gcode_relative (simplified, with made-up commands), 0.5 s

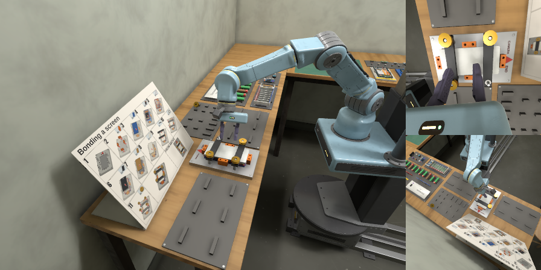R 638 334 109, 4 43 -90, 100 -3 3, 38. Base. Camera 582 1012 619, 15 -79 -60, -99 -17 -3

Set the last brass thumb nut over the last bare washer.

G91 G1 X50.8 Y-106.9 Z-0.6 A-5.4 B-3.6 C-12.8 S38.1
